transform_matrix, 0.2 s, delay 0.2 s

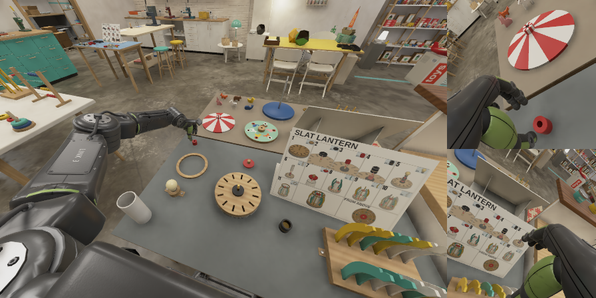R 351 -341 1196, 1 0 -100, 97 -25 1, 96, tips 15 -12 123, 21 106 124, 4 106 125, -13 107 122, -28 104 102. L 664 382 857, 1 1 -100, -99 -10 -1, 43, tips 15 -18 124, 24 -75 126, 6 -76 125, -10 -40 66, -22 -39 59. Base. Head 17 46. Camera 100 23 1411, 67 21 -72, 30 -96 0
right matrix: 0.253 0.967 0.007 0.351 0.967 -0.253 -0.004 -0.341 -0.002 0.008 -1.000 1.196; gripper: 0.096; thumb: 0.015 -0.012 0.123; index: 0.021 0.106 0.124; middle: 0.004 0.106 0.125; ring: -0.013 0.107 0.122; little: -0.028 0.104 0.102
left matrix: 0.102 -0.995 0.011 0.664 -0.995 -0.102 0.014 0.382 -0.013 -0.013 -1.000 0.857; gripper: 0.043; thumb: 0.015 -0.018 0.124; index: 0.024 -0.075 0.126; middle: 0.006 -0.076 0.125; ring: -0.010 -0.040 0.066; little: -0.022 -0.039 0.059
base: 0.000 0.000 0.000
head: 0.300 0.799

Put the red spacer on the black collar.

right matrix: 0.253 0.967 0.008 0.351 0.967 -0.253 -0.004 -0.341 -0.002 0.008 -1.000 1.196
left matrix: 0.102 -0.995 0.013 0.659 -0.995 -0.102 0.006 0.373 -0.005 -0.013 -1.000 0.839; thumb: 0.014 -0.018 0.124; ring: -0.010 -0.040 0.067; little: -0.021 -0.039 0.059
head: 0.298 0.799
